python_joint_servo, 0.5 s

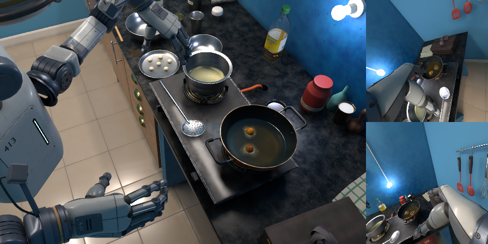R joints 59 45 -20 129 -105 71 -103, 406 -35 513, 6 84 -54, 97 7 22, 96, tips 15 -12 123, 21 106 124, 4 106 125, -13 107 122, -28 104 102. L joints -3 88 59 117 97 -108 26, 310 348 482, 0 0 -100, -100 0 0, 96, tips 15 12 123, 21 -106 124, 4 -106 125, -13 -107 122, -28 -104 102. Torso joints 688. Camera 578 -249 1049, -20 57 -80, 94 35 1
right.servo_j([1.030, 0.786, -0.352, 2.249, -1.833, 1.241, -1.795])
right.gripper.move(0.096)
right.move_thumb(0.015, -0.012, 0.123)
right.move_index(0.021, 0.106, 0.124)
right.move_middle(0.004, 0.106, 0.125)
right.move_ring(-0.013, 0.107, 0.122)
right.move_little(-0.028, 0.104, 0.102)
left.servo_j([-0.056, 1.530, 1.033, 2.043, 1.697, -1.878, 0.460])
left.gripper.move(0.096)
left.move_thumb(0.015, 0.012, 0.123)
left.move_index(0.021, -0.106, 0.124)
left.move_middle(0.004, -0.106, 0.125)
left.move_ring(-0.013, -0.107, 0.122)
left.move_little(-0.028, -0.104, 0.102)
torso.move(0.688)

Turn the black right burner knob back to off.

right.servo_j([1.043, 0.779, -0.351, 2.243, -1.829, 1.251, -1.793])
left.servo_j([-0.080, 1.540, 1.058, 2.035, 1.702, -1.877, 0.460])
torso.move(0.669)
